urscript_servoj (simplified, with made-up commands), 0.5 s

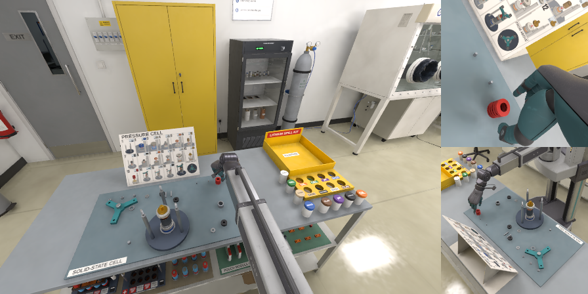R joints -16 90 144 8 -53 -29, 749 225 64, 11 -14 -98, 78 63 0, 31, tips 15 13 122, 15 82 123, 6 37 86, -9 31 78, -18 32 70. Torso joints 609. Base. Camera 42 177 757, 82 4 -57, 5 -100 0
servoj([-0.2765, 1.5776, 0.144, 0.1334, -0.9227, -0.5094])
rq_move(170)
set_thumb([0.015, 0.013, 0.122])
set_index([0.015, 0.082, 0.123])
set_middle([0.006, 0.037, 0.086])
set_ring([-0.009, 0.031, 0.078])
set_little([-0.018, 0.032, 0.070])
set_torso([0.609])
set_base([0.000, 0.000, 0.0000])

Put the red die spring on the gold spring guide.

servoj([-0.2839, 1.5416, 0.148, 0.1309, -0.8855, -0.5058])
rq_move(184)
set_thumb([0.015, 0.017, 0.122])
set_index([0.015, 0.080, 0.123])
set_middle([0.006, 0.036, 0.086])
set_base([0.000, 0.000, -0.0002])
